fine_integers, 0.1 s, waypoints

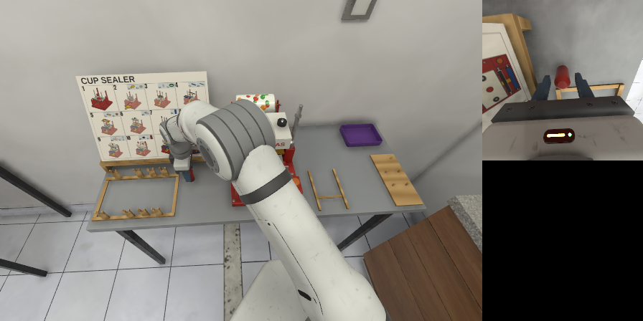R 235 620 47, 0 1 -100, -77 -64 0, 48. Base. Head 36 53. Camera -17 194 736, 48 35 -80, 59 -81 0
23506,62023,4655,-28379,13347,79,4815,0,0,0,6332,9327

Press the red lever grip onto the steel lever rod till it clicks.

23503,62024,4697,-28315,13313,12,1615,-36,5,12,6256,9319
